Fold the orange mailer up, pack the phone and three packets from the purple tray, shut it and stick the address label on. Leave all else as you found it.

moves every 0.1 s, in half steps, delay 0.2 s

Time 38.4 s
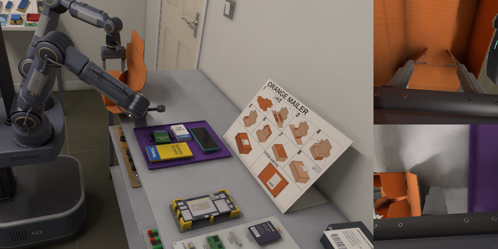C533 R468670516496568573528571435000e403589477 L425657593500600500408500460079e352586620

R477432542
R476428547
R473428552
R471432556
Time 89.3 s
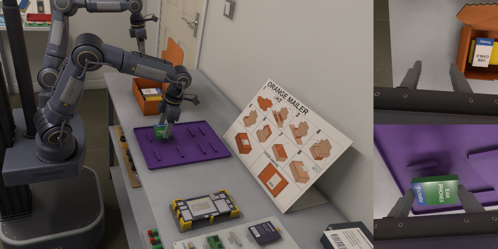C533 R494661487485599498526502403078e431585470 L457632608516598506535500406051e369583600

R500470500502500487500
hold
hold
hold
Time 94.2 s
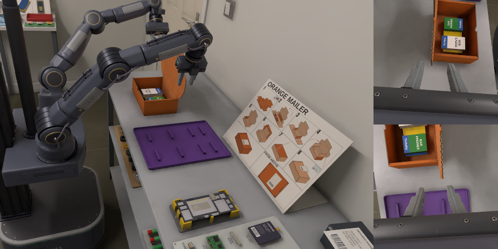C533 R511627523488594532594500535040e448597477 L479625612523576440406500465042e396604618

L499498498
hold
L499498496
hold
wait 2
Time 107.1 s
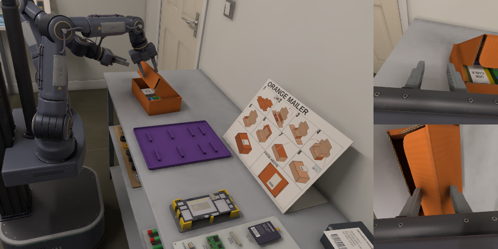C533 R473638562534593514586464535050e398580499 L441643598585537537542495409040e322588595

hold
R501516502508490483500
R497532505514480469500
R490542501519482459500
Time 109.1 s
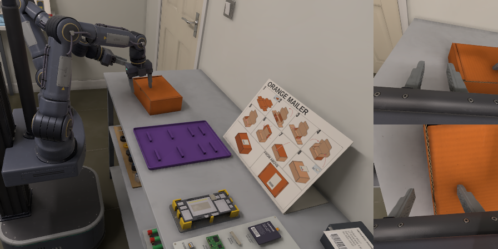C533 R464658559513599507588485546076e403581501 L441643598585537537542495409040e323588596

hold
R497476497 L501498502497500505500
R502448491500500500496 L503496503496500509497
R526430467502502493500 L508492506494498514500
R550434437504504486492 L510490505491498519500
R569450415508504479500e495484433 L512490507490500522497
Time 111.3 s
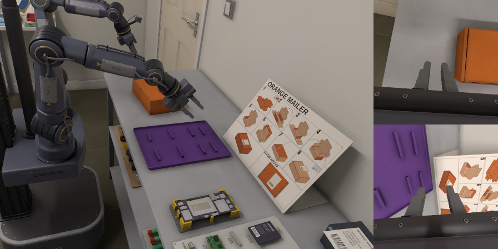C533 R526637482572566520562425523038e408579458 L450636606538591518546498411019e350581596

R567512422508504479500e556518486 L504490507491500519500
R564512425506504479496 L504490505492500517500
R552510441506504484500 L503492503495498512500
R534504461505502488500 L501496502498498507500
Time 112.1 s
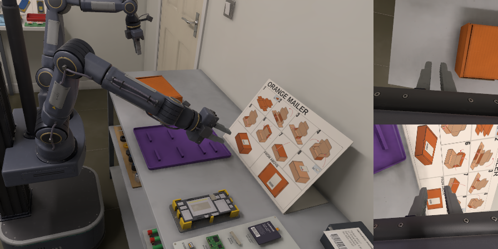C533 R549641455587545520544411513030e426586453 L453633608518598510547500412015e364580595

R525504470504500493496e515534437 L498498501499500502500
R531504464505502488500e519544430
R538506453504502486500e521556423
R541504448504502486500e524564424
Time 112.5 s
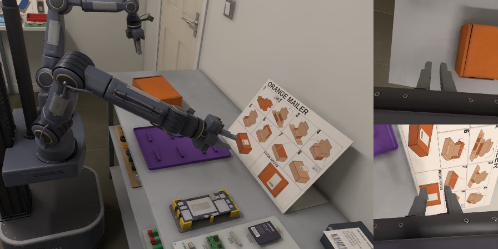C533 R554642449589541520540409511030e429591442 L453632608516598509547500412015e366580595

R543504448506504486500e526568432
R544506450506504486500e526570440
R537506456505502488500e524562453
R518500476502502493497
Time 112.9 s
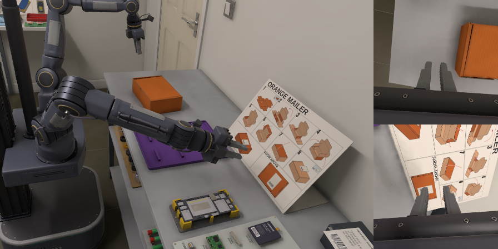C533 R562644440592533520532406508026e433603427 L453632608516598508547500412015e366581595

hold
hold
hold
hold
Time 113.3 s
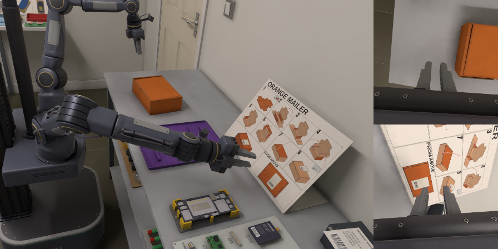C533 R568645432595526518526403505026e436611421 L453632608516598508547500412015e366581595

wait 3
R497498503 L497498503
R497498505 L497498505
hold
hold
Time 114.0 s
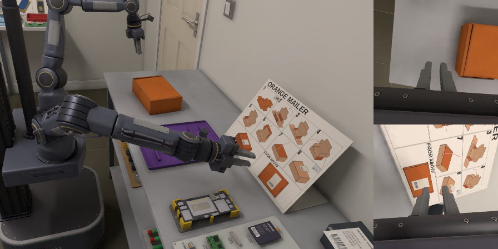C533 R568645433595526518526403505023e436611421 L453632608516598508547500412015e366581595

hold
B500498500
B500490500
B500478500
B500465500
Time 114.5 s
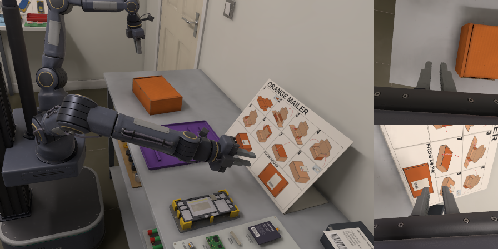C533 R568645433595526518526403505023e436611421 L453632608516598508547500412015e366581595

B500454500
B500444500
B500438500
B500433501
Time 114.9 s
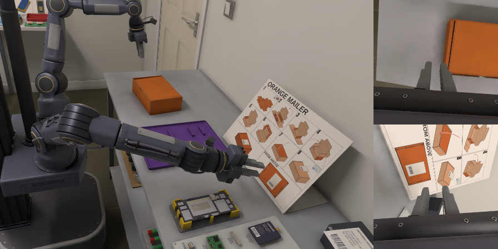C533 R572645421595526518526403505023e441611409 L457632596516598508547500412015e370581583

B500432501
B500432500
B500435500
B500442500
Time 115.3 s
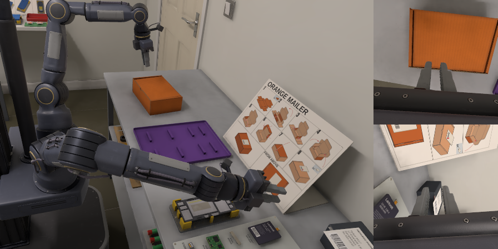C533 R582645396595526518526403505023e450611384 L467632571516598508547500412015e380581558

B500448500
B500458500
B500469500
B500483500
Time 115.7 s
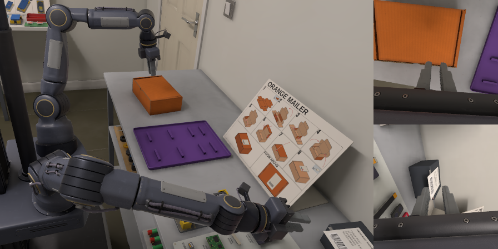C533 R591645373595526518526403505023e459611361 L476632548516598509547500412015e389581535

L495500504
hold
hold
hold
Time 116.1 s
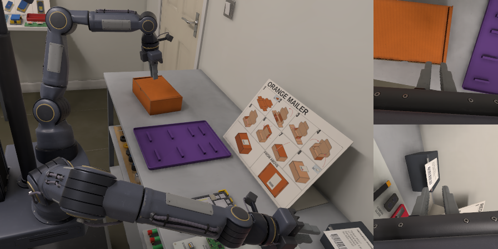C533 R594645366595526519526403505023e462611353 L479632541516598508547500412015e392581527

hold
hold
hold
R516512504
R535528504
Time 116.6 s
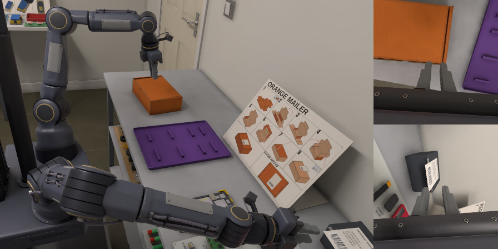C533 R594645365595526518526403505023e462611353 L479632540516598509547500412015e391581527

R550542506e550554500
R554544507e554562501
R557534508e556556513
R553518510
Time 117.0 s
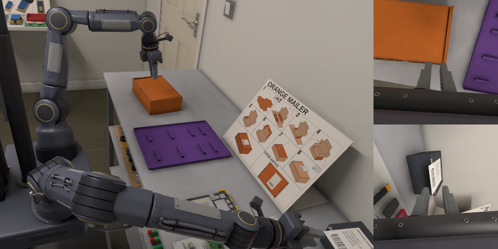C533 R600650366595526519526404505023e468617354 L479632541516598508547500412015e391581527

R546504509
R540498509
R523496506
hold
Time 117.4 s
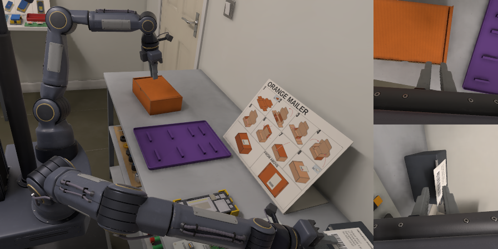C533 R611656367595526519526404505023e479626358 L479632540516598509547500412015e391580527

hold
R498496501499500498477
hold
hold
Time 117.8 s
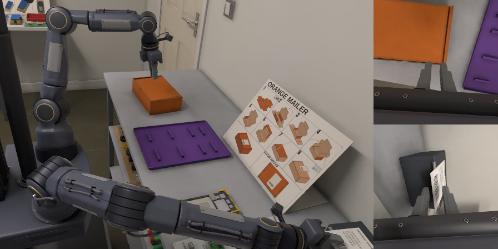C533 R615656368595526519526403505023e482628361 L479632540516598508547500412015e391580527

hold
hold
hold
R496504501
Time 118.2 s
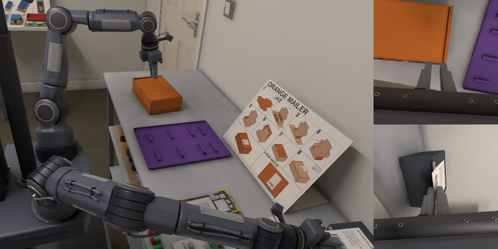C533 R615655368595525518525403505002e482628360 L479632540516598508547500412015e391580527

R496490501
R492472500
R474450497
R456440492
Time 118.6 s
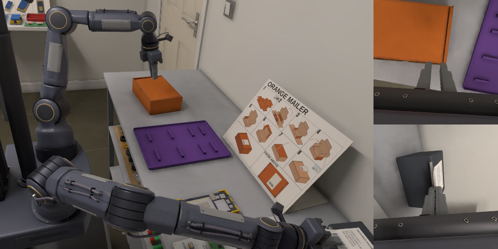C533 R615654368595525519524403505000e482628361 L479632541516598508547500412015e391580527

R449442490
R456452492
R474472495
R489488499
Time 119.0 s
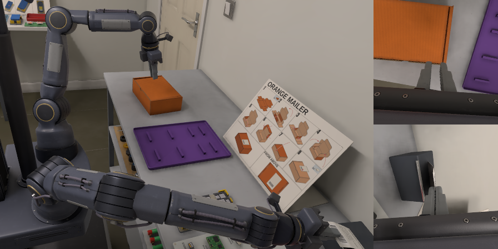C533 R608644367595525518525403505000e475618360 L478632540516598508547500412015e391580527

hold
hold
hold
hold
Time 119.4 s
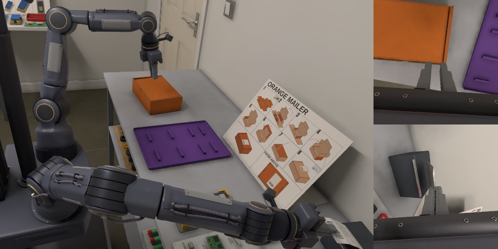C533 R605641366595526519525403505000e472615359 L479632541516598508547500412015e391580527

R468490499501500502500
R437482498
R402472493499500502500
R384472494499500504500e394446473
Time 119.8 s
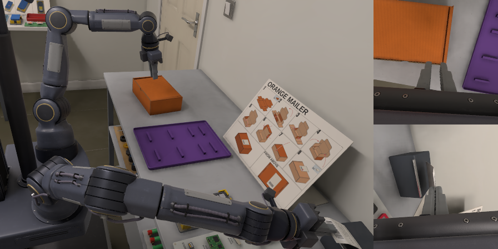C533 R604640366595526519526403505000e470614358 L479632540516598508547500412015e391580527

R374468495499500504500e383446478
R374468497499498504500e385450490
R394474500499498504500e402460499
R415480500499498504500e421472502
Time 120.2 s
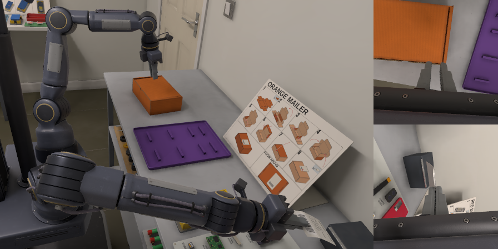C533 R582635365594528518528404505000e449603353 L478632540516598508547500412015e391581527

R451488502e454486501
Re484496501
R496498501
hold
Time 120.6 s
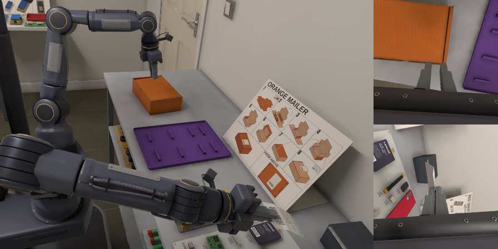C533 R564631365593531518530405506000e433596354 L478632541516598508547500412015e392580527

hold
B500506500
B500517500
B500531500
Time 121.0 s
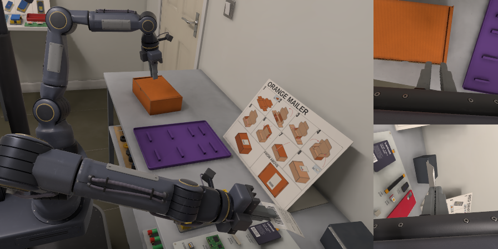C533 R564631365593531519530405506000e433596354 L479632541516598508547500412015e392581527

B500543500
B500555500
B500562500
B500566500
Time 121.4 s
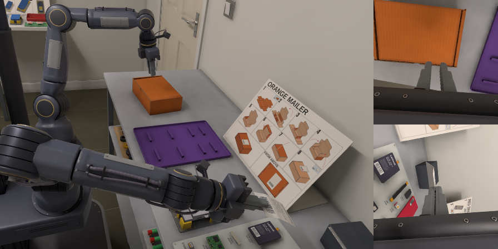C533 R561631373593531519530405506000e429596364 L476632548516598509547500412015e388581537

B500568500
B500564500
B500559500
B500550500
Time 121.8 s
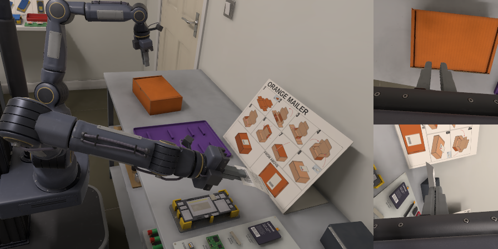C533 R551631400593531519530405506000e419596389 L465632576516598508547500412015e378581562

B500541500
B500528500
B500513500
R501502496500500500500
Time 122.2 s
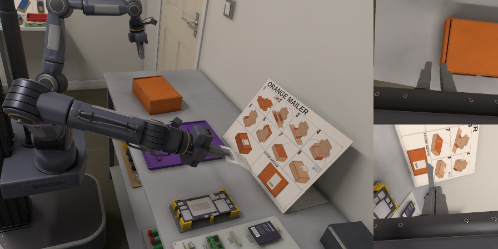C533 R544631419593531519530405506000e412596408 L458632594516598508547500412015e371581582

hold
hold
R496496501
hold
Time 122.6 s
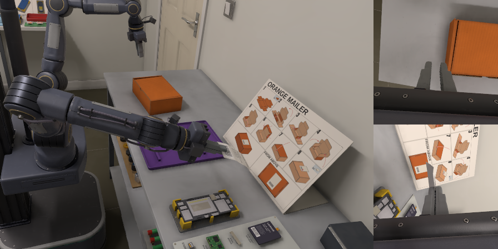C533 R542631423593531519530405506000e411596412 L456632598516598508547500412015e369581585

hold
hold
hold
Re499508490
Re499516482
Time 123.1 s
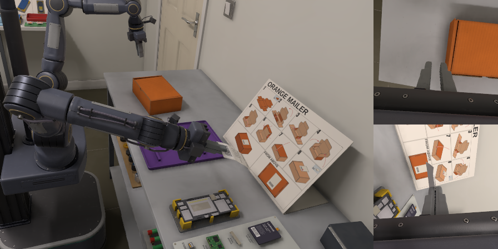C533 R542631423593531519530405506000e410596412 L456632598516598508547500412015e369581585

Re498518478
Re498518480
Re499518482
Re499518482
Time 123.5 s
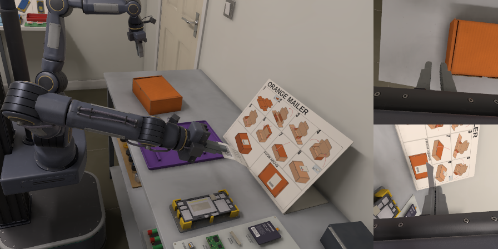C533 R542631423593531519530405506000e410599409 L456632598516598508547500412015e369581585

Re501520481
Re500520479
Re500522479
Re502524477
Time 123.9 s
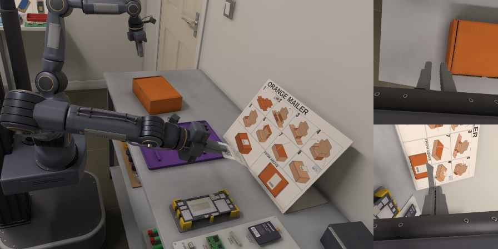C533 R542631423593531519530405506000e410602405 L456632598516598508547500412015e369581585

Re502530477
Re503534474
Re504538472
Re508544469
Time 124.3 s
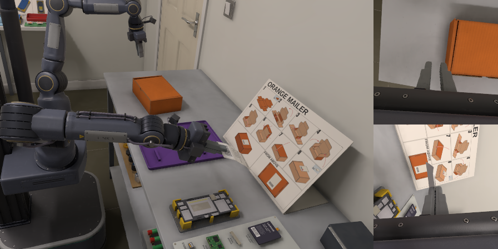C533 R542631423593531519530405506000e410607400 L456632598516598508547500412015e369580585

Re509554466
Re515564464
Re520576463
Re528584467
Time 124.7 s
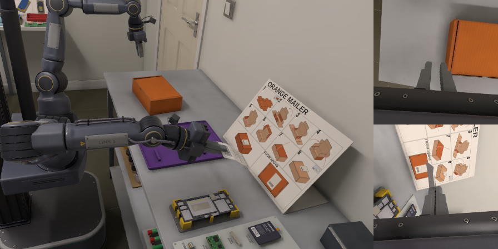C533 R542631423593531519530405506000e411616394 L456632598516598508547500412015e369581585

Re531590472
R493498510e532582480
R478498540500498500500e514538492
R462498571500496500500e494494500
